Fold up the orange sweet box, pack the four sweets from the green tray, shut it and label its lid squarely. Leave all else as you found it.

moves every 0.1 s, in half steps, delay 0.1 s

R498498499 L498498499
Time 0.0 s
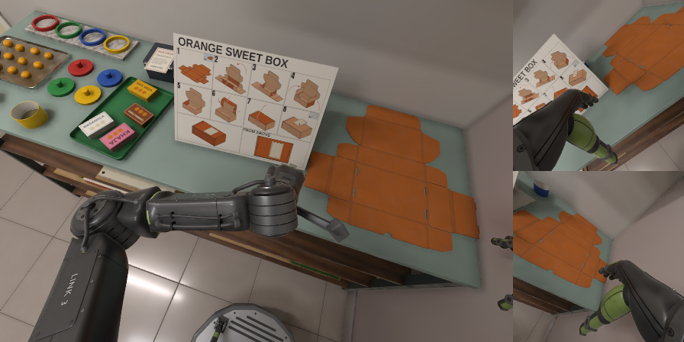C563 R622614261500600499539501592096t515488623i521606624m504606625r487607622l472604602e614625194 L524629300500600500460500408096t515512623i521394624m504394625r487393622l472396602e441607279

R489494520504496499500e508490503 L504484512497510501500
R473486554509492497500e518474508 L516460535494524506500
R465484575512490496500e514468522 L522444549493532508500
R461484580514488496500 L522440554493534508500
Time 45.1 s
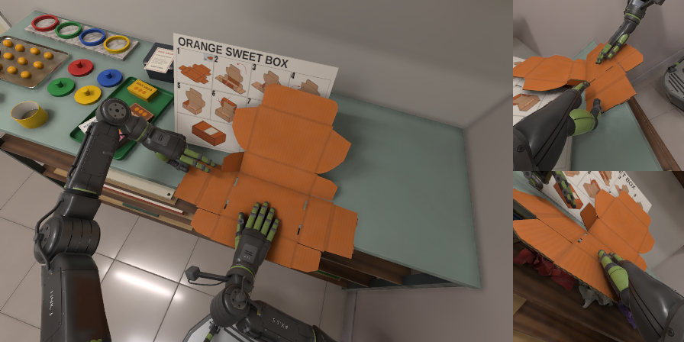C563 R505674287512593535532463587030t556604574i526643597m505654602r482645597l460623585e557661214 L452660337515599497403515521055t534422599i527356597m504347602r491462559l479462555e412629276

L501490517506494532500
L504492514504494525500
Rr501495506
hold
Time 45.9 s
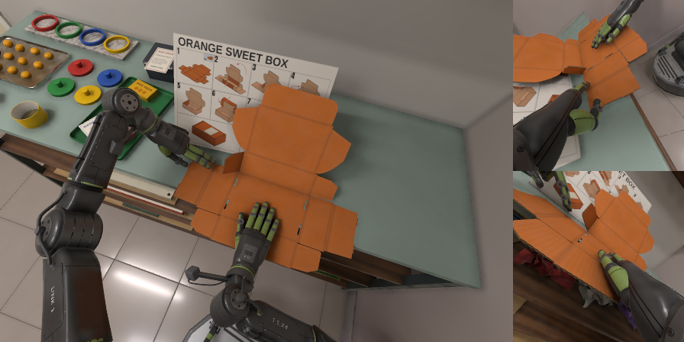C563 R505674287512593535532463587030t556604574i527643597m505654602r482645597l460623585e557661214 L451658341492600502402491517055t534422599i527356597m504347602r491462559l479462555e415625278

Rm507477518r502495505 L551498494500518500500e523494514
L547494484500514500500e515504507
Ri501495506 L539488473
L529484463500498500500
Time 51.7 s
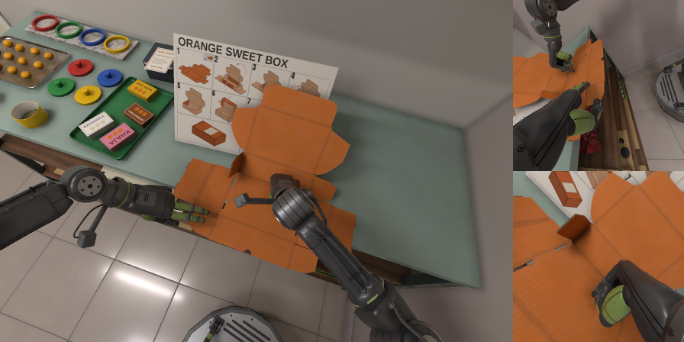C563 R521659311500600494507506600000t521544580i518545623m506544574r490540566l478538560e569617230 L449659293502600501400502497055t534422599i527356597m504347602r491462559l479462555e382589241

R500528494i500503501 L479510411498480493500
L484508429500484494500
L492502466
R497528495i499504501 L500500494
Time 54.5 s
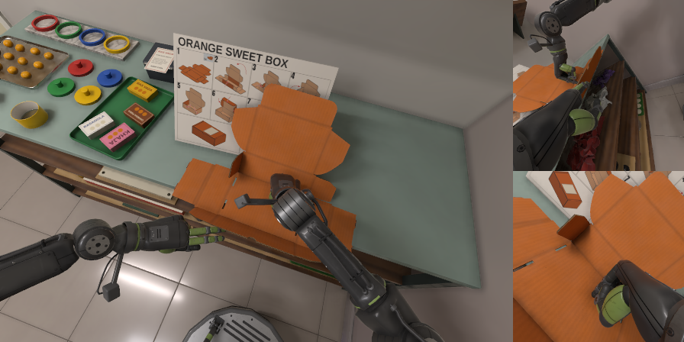C563 R521659311499600495507505600000t521544580i518545624m506544574r490540566l478538560e570616230 L465663282521597510404522482055t534422599i527356597m505347603r491462559l479462555e377595231

Ri497517504 L522458547506502525500
Ri497517504 L522460543507500530500m493493490
Ri497518504 L520464536506498532500m491497495
L518468534506496534500m490499497
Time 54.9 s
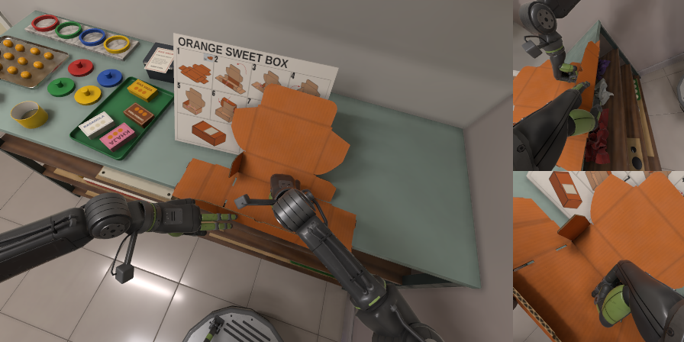C563 R521659311499600495507505600000t521544580i518545624m506544574r490540566l478538560e570616230 L468655290501599515401503487058t534422599i527356597m505342596r491462559l479462555e380597242

Ri497519504 L518472534505496535500m491502501
Ri497519504 L520478534501494534500m493505505
L520486530498494531500m495509510
Ri497520504 L517496525497494527500m498510511
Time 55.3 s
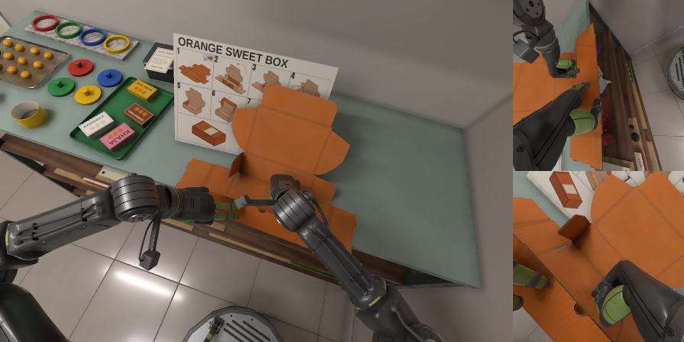C563 R521659310499600495507505600000t521544580i518546624m506544574r490540566l478538560e570616230 L471649296476596517403479485056t534422599i527356597m501344598r491462559l479462555e390613259

R499530497 L511506516497496520500m501508510
L504518508m504507508
Ri497521504 L499526504m506506507
L499524504m507506506
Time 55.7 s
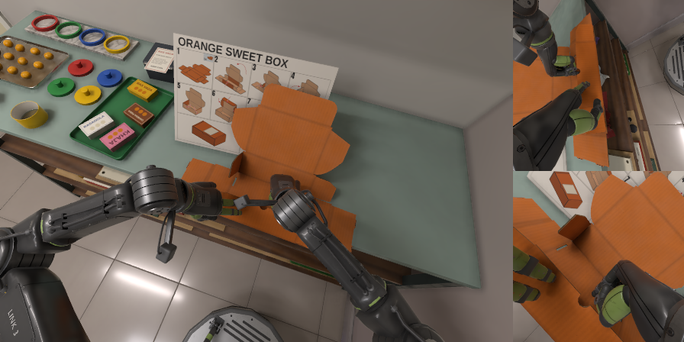C563 R521659310499600495507505600000t521544580i517547624m506544574r490540566l478538560e570616230 L473649298469593517406471484055t534422599i527356597m503347602r491462559l479462555e398619268

Lm507506506
hold
Ri497521504 Lm505506505
Lm504505504
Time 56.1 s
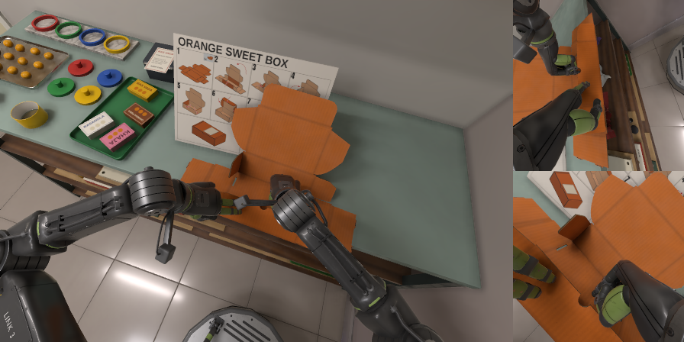C563 R521659310499600495507505600000t521544580i517547624m506544574r490540566l478538560e570616230 L473649298470594518405473483055t534422599i527356597m506347602r491462559l479462555e397619267

L500520500494500513500m502505504
Ri496522504 Lm501504505
L501518503m499505506
L501518503m499505507
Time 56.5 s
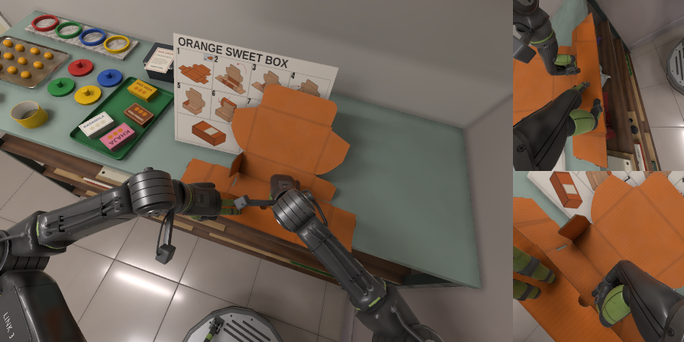C563 R521659310499600495507505600000t521544580i517547624m506544574r490540566l478538560e570616230 L473649298470594517405473483055t534422599i527356597m505346601r491462559l479462555e397619266

hold
Ri496522504 Lm499505506
Ri496523504
Lm499504504
L501518504m500501500
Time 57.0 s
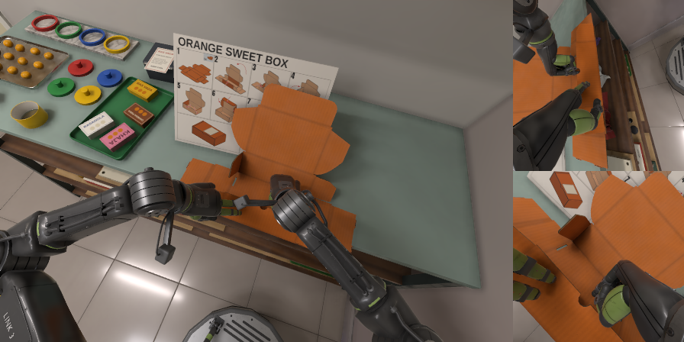C563 R521659310499600495507505600000t521544580i517547624m506544574r490540566l478538560e570616230 L473649298470594517405473484055t534422599i527356597m504346602r491462559l479462555e397619266

Lm501499498
Lm501500499
L503516505m501503502
Ri496524504 Lm499506507
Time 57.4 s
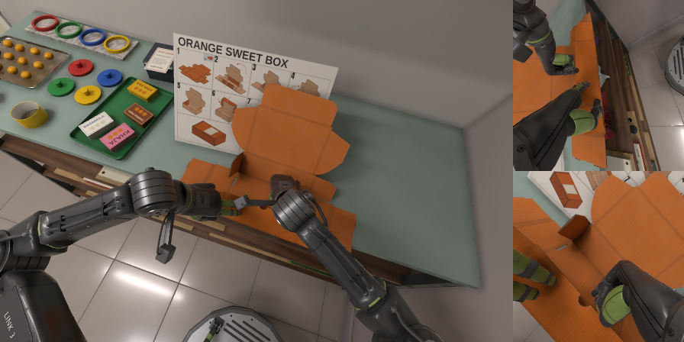C563 R521659310499600495507505600000t521544580i517547624m506544574r490540566l478538560e570616230 L472650298469594517405472484057t534422599i527356597m506343597r491462559l479462555e397619266

Lm498508510
Lm496505507
Lm495505507
Lm493506507
Lm493507509
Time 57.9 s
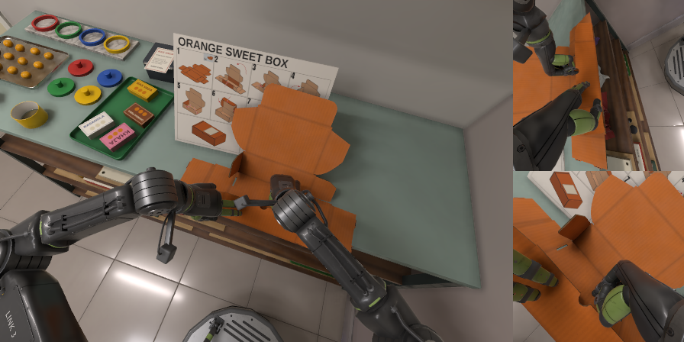C563 R521659310499600495506505600000t521544580i517547624m506544574r490540566l478538560e570616230 L473650298469594517405472484057t534422599i527356597m505343598r491462559l479462555e397619267

Lm493511512
L500514506m494513514
Lm494509510
Ri497523504 Lm496508509
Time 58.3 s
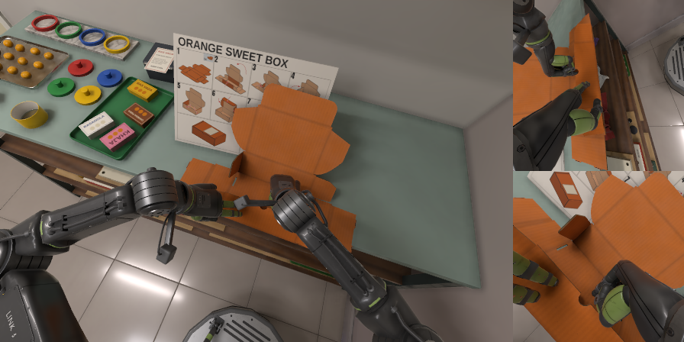C563 R521659310499600495506505600000t521544580i517548624m506544574r490540566l478538560e570616230 L473650297470594517405472485056t534422599i527356597m503344599r491462559l479462555e398620267

L493504502497496503500m497506507
Ri497522504 L486494497498496493500m498504505
L480500489497496482500m499501501
L479512480498498474500m500495493
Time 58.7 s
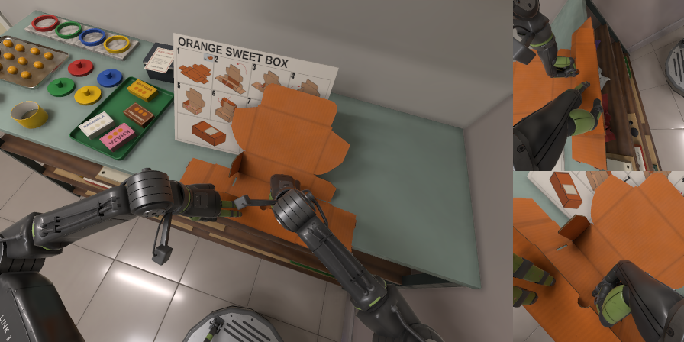C563 R521659310499600495506506600000t521544580i517547624m506544574r490540566l478538560e570616230 L472649297474595517404476485055t534422599i527356597m503347603r491462559l479462555e394617264

L477518473498498474500m501495493
L477520469497494476500m502495493
L473520466497488482500m502495493
L468520464495486490500m501495493
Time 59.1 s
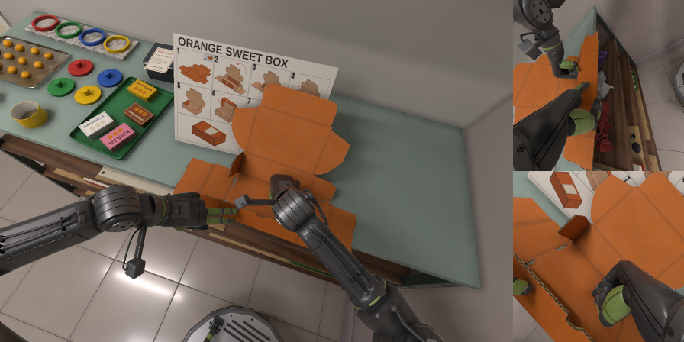C563 R521659310499600495507506600000t521544580i517547624m506544574r490540566l478538560e570616230 L468652291492598516402495483056t534422599i527356597m505344599r491462559l479462555e382599246

L459518478487498500500m499495493
L450512498479514506500m499501502
L440512516478524508500m499504506
L432514526482526509500
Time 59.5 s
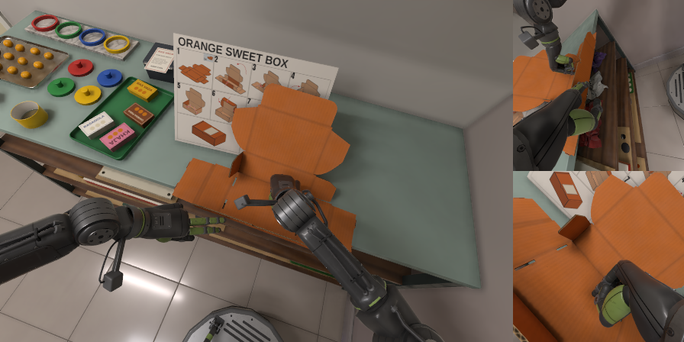C563 R521659310499600495506505600000t521544580i517547624m506544574r490540566l478538560e570616230 L459656285495600507402496483058t534422599i527356597m505340593r491462559l479462555e380590236

L433518530489522507500m499502503
L441518533495518503500
L461514529499514502500m500501501
L483508526m500501501
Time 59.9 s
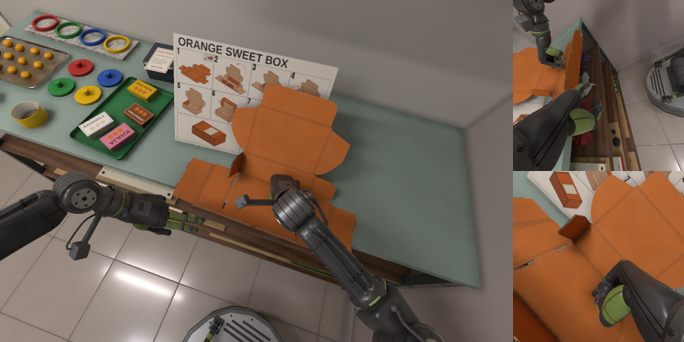C563 R521659310499600494506506600000t521544580i517547624m506544574r490540566l478538560e570616230 L444659291492600500400492500057t534422599i527356597m504344599r491462559l479462555e379593237

L500504532500502500500m500501501
L511504542m500502502
L523504552504502501500
L529504558506504502500
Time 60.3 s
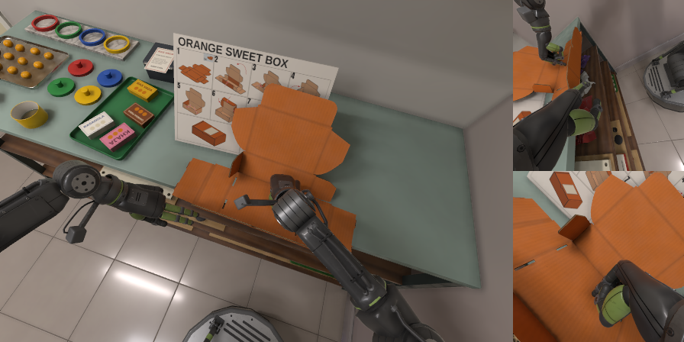C563 R521659310499600495506505600000t521544580i517547624m506544574r490540566l478538560e570616230 L442660297492600501400492503056t534422599i527356597m504346601r491462559l479462555e380597242

L535504558511508499500
L540504556515512499500m498499499
L547504549515518499500m496499498
L553504543515520499500m495498498
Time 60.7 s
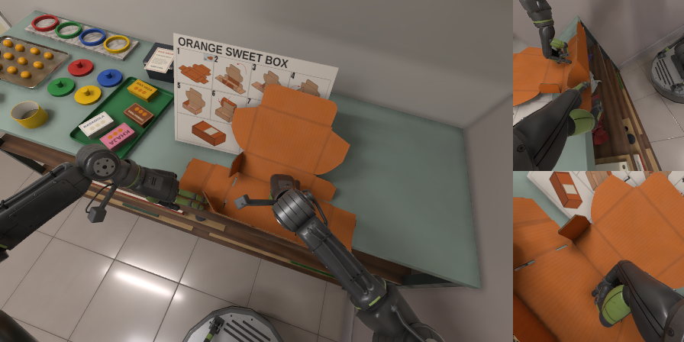C563 R521659310499600495506506600000t521544580i517547624m506544574r490540566l478538560e570616230 L449661310493599509401492509055t534422599i527356597m506347603r491462559l479462555e385607252

L559502532515522499500m495498497
Ri496524504 L563500521513522498500m497497497
L558502503509518499500m500498497
L545500485504510499500m504499498
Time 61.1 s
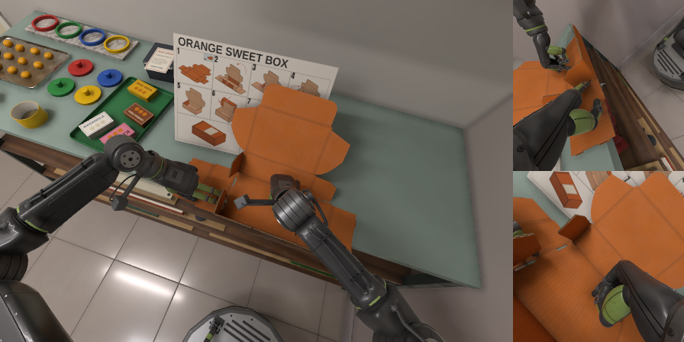C563 R521659310499600494506506600000t521544580i517547624m506544574r490540566l478538560e570616230 L461662317496598520403491525056t534422599i527356597m501346601r491462559l479462555e392616262

L535500476503506499500
L534500475501504498500i500497496m502497496
L525502481i501496494
Li503495494m500496496
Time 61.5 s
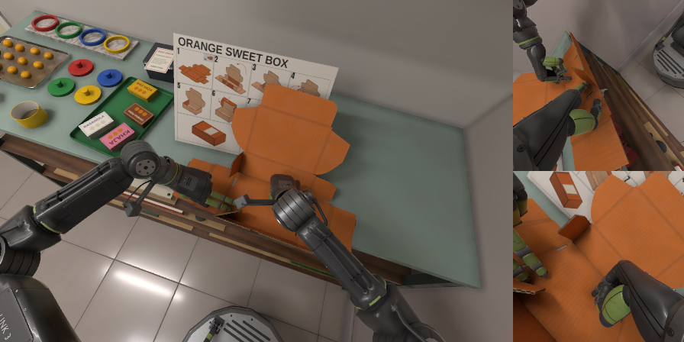C563 R521659310499600494506506600000t521544580i517547624m506544574r490540566l478538560e570616230 L470662313498597523405491530054t534422599i526358598m504347603r491462559l479462555e394618263

L502500501499502502500
L499500502i504499499m500501500
Li503504505m500502503
Li502505506m500502503
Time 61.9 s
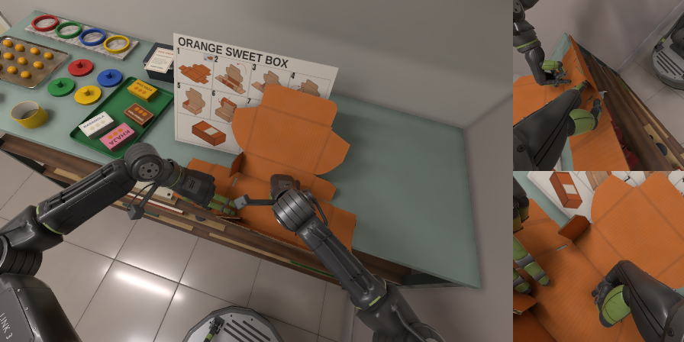C563 R521659310499600494506506600000t521544580i517547624m506544574r490540566l478538560e570616230 L471662311498597523405491531058t534422599i528353592m504344599r491462559l479462555e394618264

Li500506507
Li498504505
Li497502502
Li496499498
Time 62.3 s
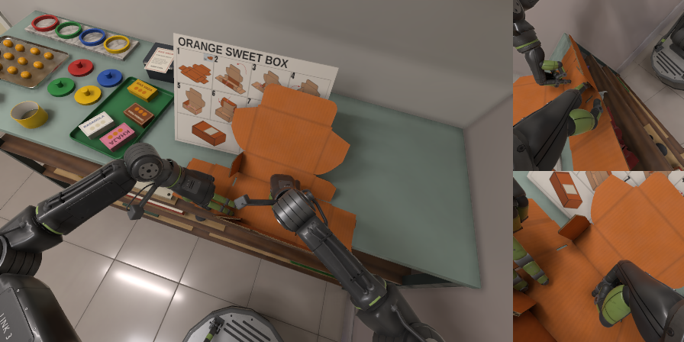C563 R521659310499600494506506600000t521544580i517547624m506544574r490540566l478538560e570616230 L471662311498597523405491531054t534422599i528359599m504346602r491462559l479462555e394618263

Li498496494
L503502503i500495493
Li504493491
Li507495494
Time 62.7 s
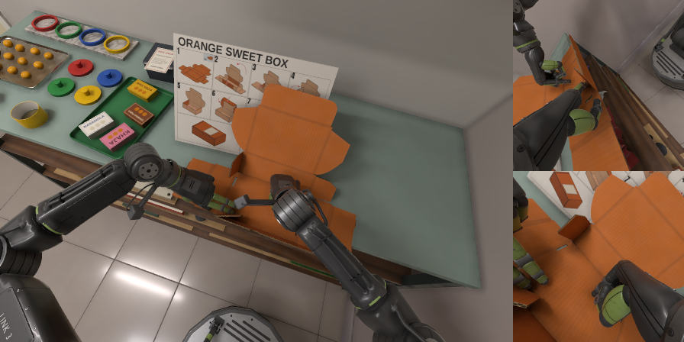C563 R521659310499600494506506600000t521544580i517547624m506544574r490540566l478538560e570616230 L471662311498597523405491531055t534422599i523356596m504346602r491462559l479462555e394618264

Li509499500
Li508504506
Li504507510
L489498515496498501500i498511513
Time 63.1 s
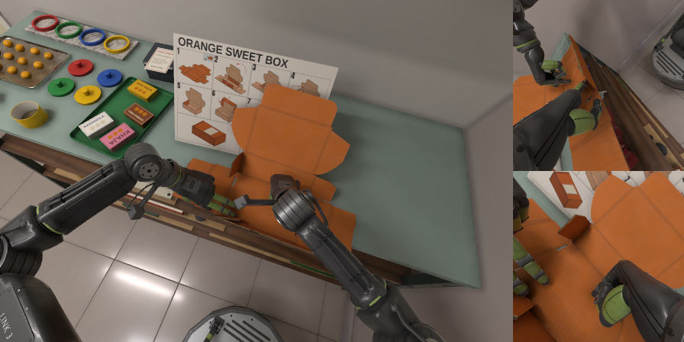C563 R521659310499600494506506600000t521544580i517547624m506544574r490540566l478538560e570616230 L471662311498597523405491531057t534422599i532353592m504346602r491462559l479462555e394618264

L468496534489494503500i494506507
L448494537484490505500i490501501
Ri497524504 L431494530479488506500i493496495
L437492519479488506500i499496495
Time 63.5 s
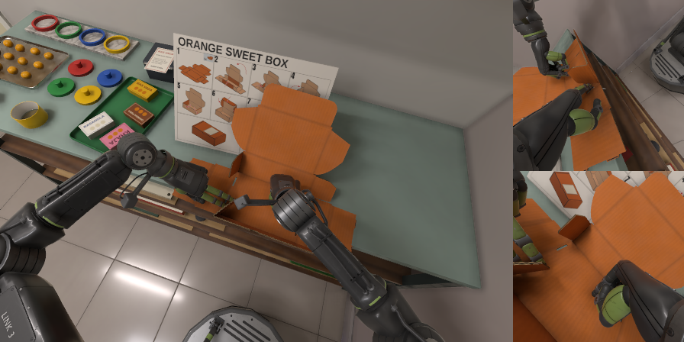C563 R521659310499600494506506600000t521544580i517547624m506544574r490540566l478538560e570616230 L464661316496599515404492527053t534422599i526361602m504346602r491462559l479462555e395619264

L454492510485490506500i503497496
L473488506491492503500i504498498
L487480502495492503500
L496460499497490501500
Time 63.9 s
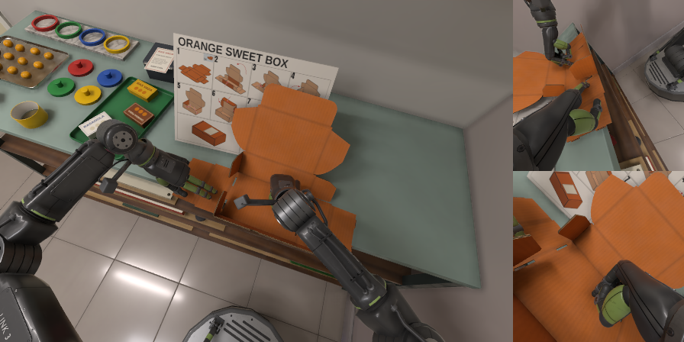C563 R521659310499600494506506600000t521544580i517547624m506544574r490540566l478538560e570616230 L453659318492600503402492521055t534422599i526357597m504346602r491462559l479462555e394617264

L501436496498486499500
L504418495500482500500
L504414493499480502500
L504436495497484501500
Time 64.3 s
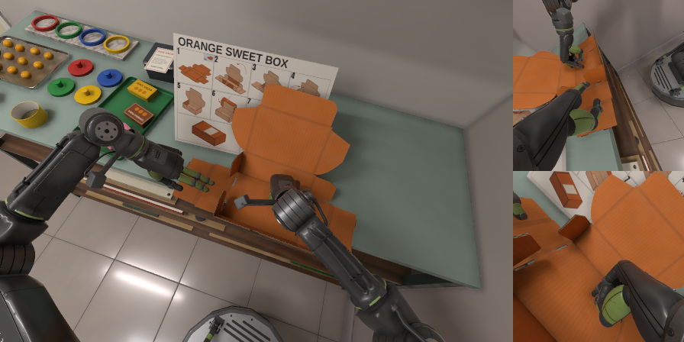C563 R521659310499600494506506600000t521544580i517547624m506544574r490540566l478538560e570616230 L452646317492600502401492510055t534422599i527356597m504346602r491462559l479462555e393615263

L504472499
L503496503500500500500
hold
Lt499503502i500503503m500505504r500499501l500500501
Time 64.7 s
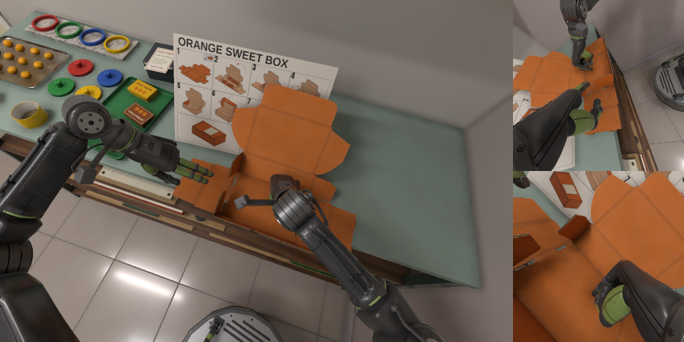C563 R521659310499600494506506600000t521544580i517547624m506544574r490540566l478538560e570616230 L452637316491600500400491504055t534422599i527356597m504346602r491462559l479462555e394614264

R498508499e497490501 L528498503500498500500t488541524i498543527m502560525r500499505l500499504
R498470499e499448502 L567494501499496497500t483564525i497557528m502566522e523508525
R504436499e500430500 L592490497499494496500t484558519i498546519m502548511l500499503e535510533
R509410492i500499500e504430495 L598486491501494496500t490535505i499525504m500521499
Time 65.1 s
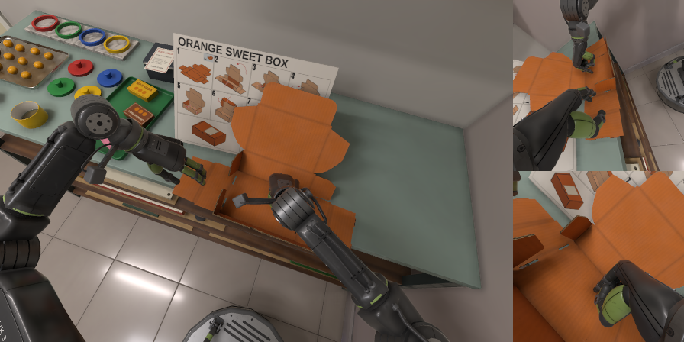C563 R520657310500600493506507600000t521544580i515562628m506544574r490540566l478538560e570611230 L458637316492600500400492502046t525454620i525392621m506396626r491462563l479462558e396615266

R525422477500494500500i501489498e523444489 L597486488501494496500r500499501
R546446463498484499500i502487498e552462475 L596486490502494494500l500500501
R566474454498480499500e571486469 L596490492500494494500m500502500
R573492453498480499500i501493498e578502461 L594498491499492496500r499499501
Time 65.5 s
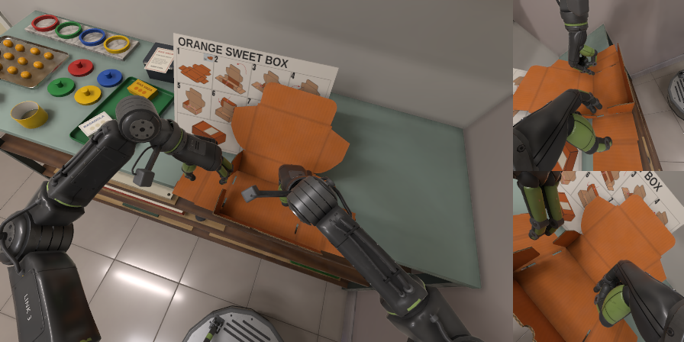C563 R526641307501600492501508600000t521544580i516556627m506544574r490540566l478538560e576598227 L480635315496600500400496497057t515489625i524417625m506416625r491461565l478461559e407618275

R575498451496478499500i500496499 L582520489501492496500
R573500451496478501500 L563552487501492498500
R571498450496478501500 L547574486501492498500
R573498451496478499500 L537582485501492498500
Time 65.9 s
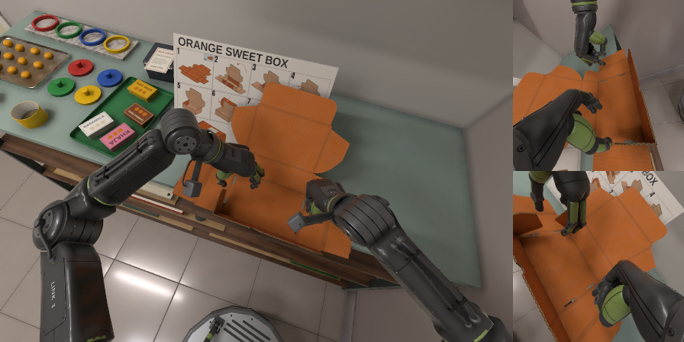C563 R543641297502600490485510598000t521544580i517548625m506544574r490540566l478538560e594600217 L498640313497600500400497492057t515489625i524417625m506417625r490460566l478461560e416621280

R575498451496480499500 L527574488
R575498451496480499500 L520558492500496500500
R575498451496478499500 L511542493
R574500449496478499500 L504530495
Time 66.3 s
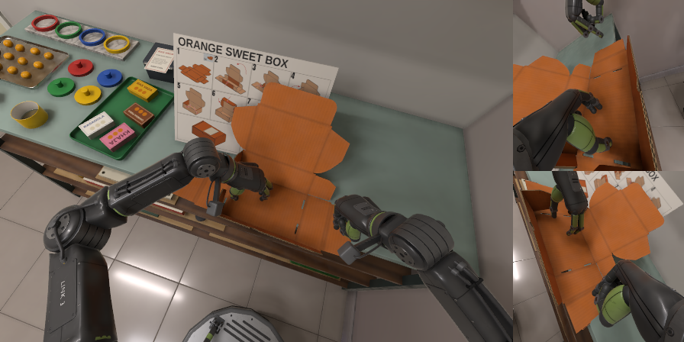C563 R559641286504599489470512594000t521544580i517548625m506544574r490540566l478538560e606603206 L504656311498600499401498487057t515489625i524417625m506417625r490460566l478461560e417628279

R555500461498484499500 L499522497502500501500
R524500485
hold
Li500498501m500498501
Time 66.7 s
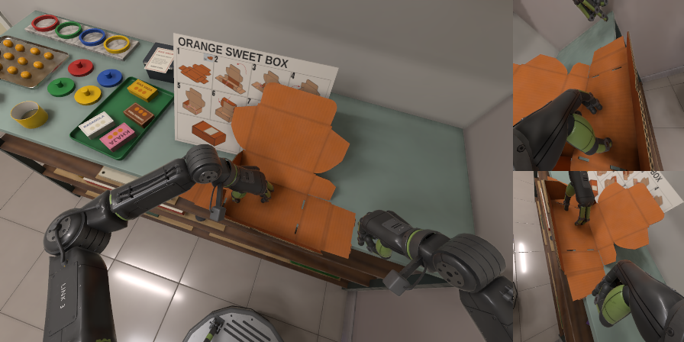C563 R571641278506599488459513590000t521544580i517548625m506544574r490540566l478538560e613606198 L505658311499600501401499486057t515490625i524418625m506418625r490460566l478461560e416629278

Lm500497501
Li499498501
hold
R501498503
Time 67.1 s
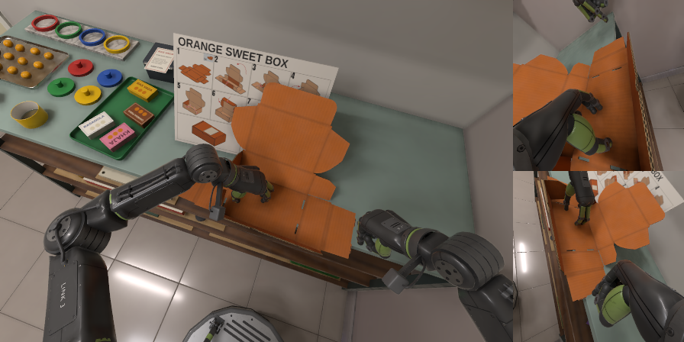C563 R571641279506599488459514590000t521544580i517548625m506544574r490540566l478538560e613606198 L505658311500600500401500486057t515490625i524419625m506418625r490460566l478461560e416629278

Lt501499500i499497500m501497501
L496522499
Li500496500m501497501
hold
Lt501498500
Rt500500509i499510502m500500505 Lm500497501
Rt498490531i500529504m499503523 Li499496500
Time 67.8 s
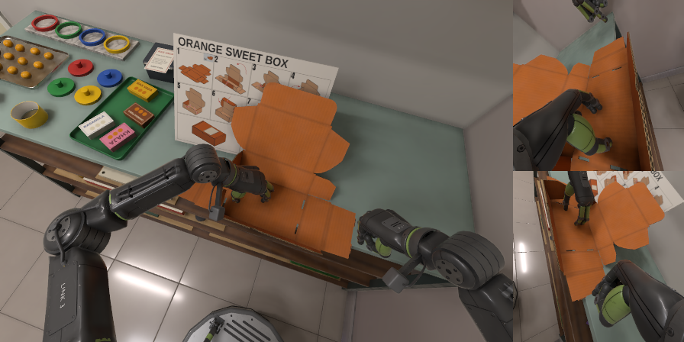C563 R571641279506599488459514590000t521544580i517548625m506544574r490540566l478538560e612606198 L505658311500600501401500486057t515490624i524418625m507417625r490460566l478461560e416629278

Rt495464543i504546502m498525544l501501500 Lm500497501
Rt495446532i506545498m499557543
Rt497458513i506530495m500558525 Lt500499500m500497501
Rt499476499m502534506
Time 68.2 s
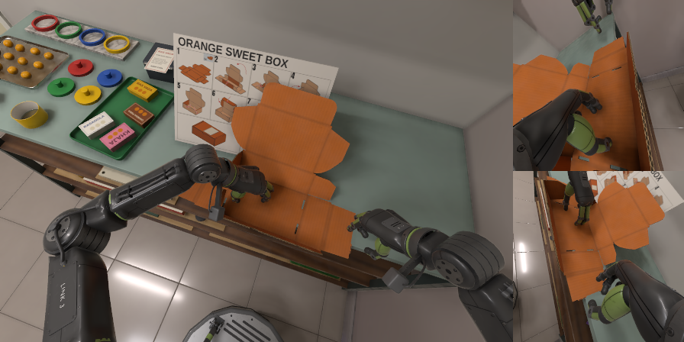C563 R571641279506599488459514590052t517513625i520593628m504567619r490540566l478539560e612606198 L505658311500600501401500487057t515489624i523417625m506417625r490460566l478461560e416629278

Rt499491497i502505498m502514499
Rm501505500
Rt500497499
Rt500515501i499508497m498512498r500498493l501499495
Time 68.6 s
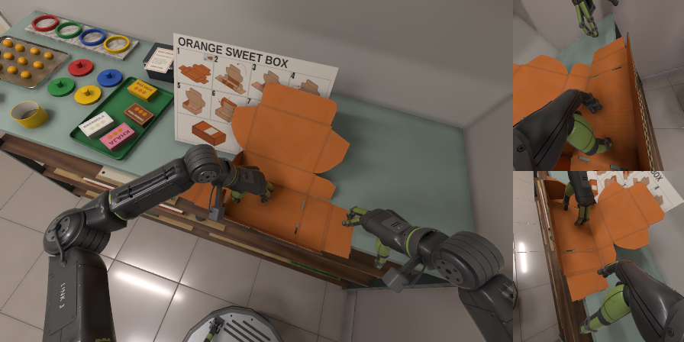C563 R571641279506599488459514590096t515489623i523602626m506605625r490540566l478539560e612606198 L505658311500600501401500487057t515489624i523417625m506417625r490460566l478461560e416629278

Rt499527502i500507497m498517495
Rt499538502i501507497m499517494r500498494l501499496 Li500497500
Rt500537497i501507497m500517493
Rt504539489m500516491
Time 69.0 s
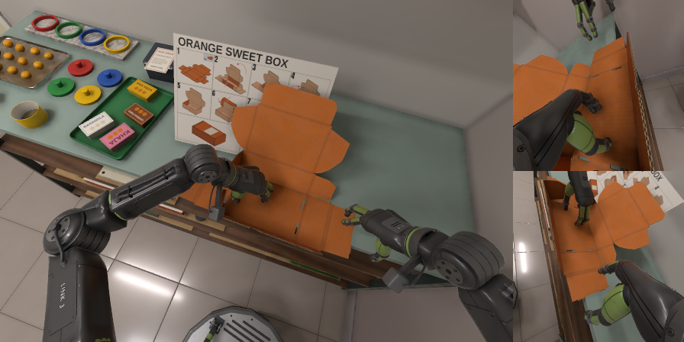C563 R571641279506599488459514590085t514513625i523605624m505622621r490538560l479538555e612606198 L505658311500600501401500487057t515489624i523417625m506417625r490460566l478461560e416629278

Rt506538484i501507497m500514492 Lt500498500
Rt507531483i501507497m500511493 Li500497501
Rt506524485i501507497
Rt504516490i500507497m500505497
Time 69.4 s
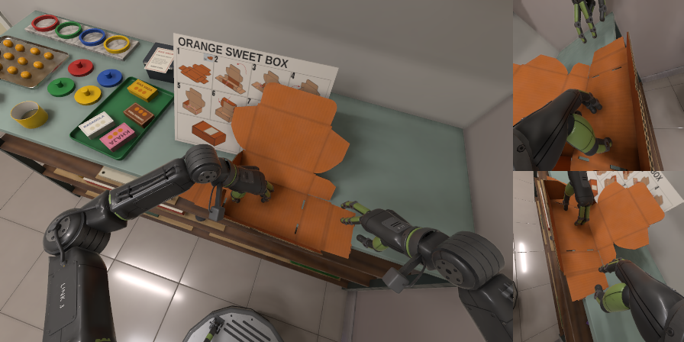C563 R571641279506599488459514590050t520560611i524610623m505640611r490538559l479538554e613606198 L505658311500600501401500486057t515489624i523417625m506417625r490460566l478461560e416629278

Ri500507496m500505497 Li501497500
Rt501504497i500507496 Lm500497501
Ri501507496m500504497
Rt500500499i501507496m500504497
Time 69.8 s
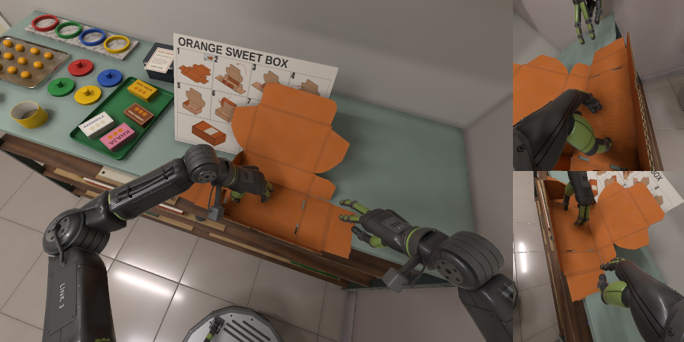C563 R571641279506599488459514590041t524576601i524617619m505647607r490538559l479538554e612606198 L505658311500600501401500486057t515489624i524417626m507417625r490460566l478461560e416629278

Ri501506496m500504497e499508502 Lt500498501
Ri500506496m500504497e495534509 Le502504501
Ri500506495e489556515
Ri500506495e483562520
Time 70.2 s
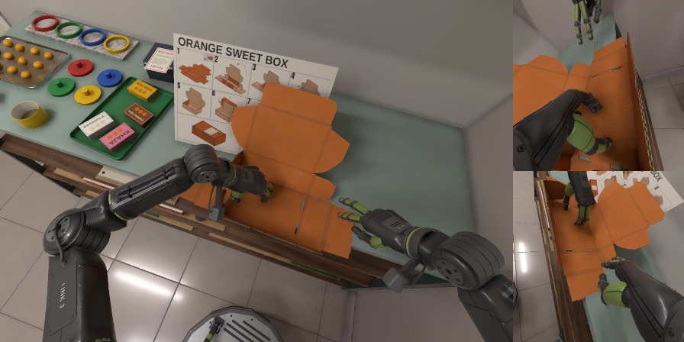C563 R571640279506599488459514590047t524576600i525623615m505652603r490538559l479538554e612609199 L505658311500600501401500486057t515489625i524417625m507417625r490460566l478461560e416629278

Ri501506495e482556517 Lt500499500
R500502500i501506495e477556520
Ri501506495e472554522
Ri501506495e467552523 Lm499497501
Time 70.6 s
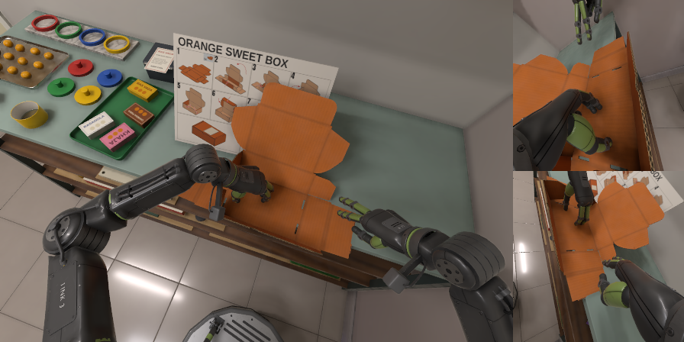C563 R571641279506599488459514590049t524576600i525627613m505653602r490538559l479538554e608622203 L505658311500600501401500486057t515489625i524417625m507417625r490460566l478461560e416629278

Ri501506495e460552527
Rt500500501i501506495e456550525 Li500498500
Ri500506495e454544525
Ri500506494m500500499e452540524
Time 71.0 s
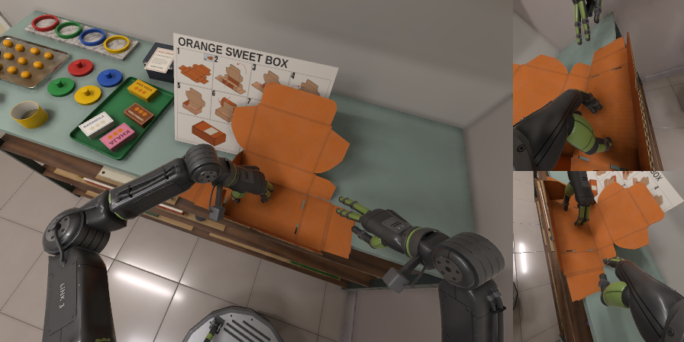C563 R570641279506599488459513590052t524576600i526632609m505653602r490538559l479538554e600634208 L505658311500600501401500486057t515489625i524417625m506417625r490460566l478461560e416628278

R502502501t500499501i500505495e466524518 Lm499497502
Ri501505494e487508508
Lt500499500
R500498500t500500499i501505494
